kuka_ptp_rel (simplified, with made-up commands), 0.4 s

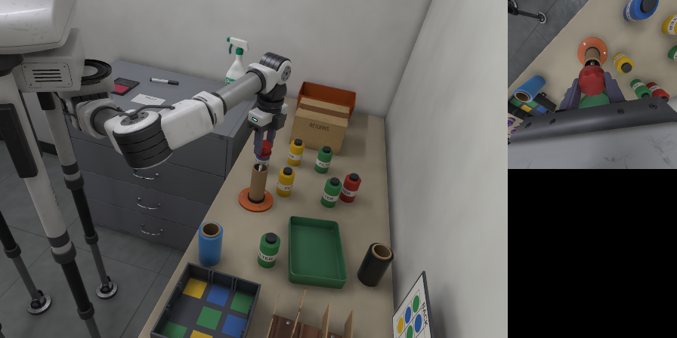R joints 74 105 -77 106 -72 98 -89, 679 -155 204, 0 -1 -100, 84 54 -1, 41. Torso joints 583. Base. Camera 366 -893 742, 29 73 -61, 95 -29 11

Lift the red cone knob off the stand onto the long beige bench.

PTP_REL {A1 5.31, A2 2.69, A3 0.43, A4 2.09, A5 3.36, A6 -1.23, A7 29.66}
GRIP(31.6)
